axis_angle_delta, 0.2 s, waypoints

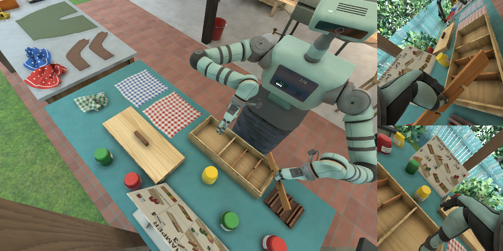R 456 -104 980, 0 0 -100, 100 0 0, 81, tips 13 -10 103, 18 89 104, 3 90 105. L 473 204 921, 4 -2 -100, -72 69 -4, 0, tips 13 -31 103, 18 -43 105, 3 -43 105. Base. Camera 934 40 1646, -44 -33 -83, -68 73 7

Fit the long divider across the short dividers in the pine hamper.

right rotation: 0.62 -0.78 0.04 0.1
left position: -0.3 -2.1 -0.1; rotation: -0.06 -0.03 1.00 7.6; gripper: 0.0; thumb: 0.5 -3.3 -1.9; index: -0.2 2.2 -1.3; middle: 0.2 1.2 -0.7
